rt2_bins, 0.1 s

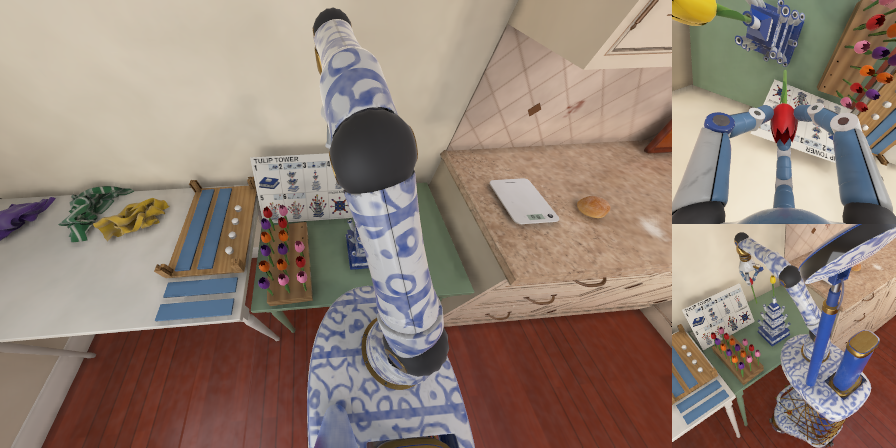R 543 89 472, 1 -10 -99, 16 98 -10, 28, tips 0 -22 146, 19 11 146, -19 11 146. Base. Camera 11 146 866, 57 -4 -82, -7 -100 0

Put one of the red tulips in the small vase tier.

0 127 123 128 127 129 128 231 128 128 128 128 128 128 128 128 128 128 128 128
